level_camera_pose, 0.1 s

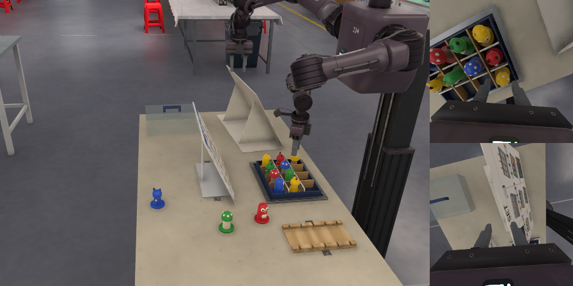R 115 528 1745, 0 100 0, 100 0 4, 43. L 337 750 1418, 0 100 1, 35 -1 94, 47. Base. Camera 840, 1 46 89, 100 -3 0
R529632686500600500600500504043 L584687605500600501535499594047 B500500500

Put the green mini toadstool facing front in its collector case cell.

L580681599500600501531499595053
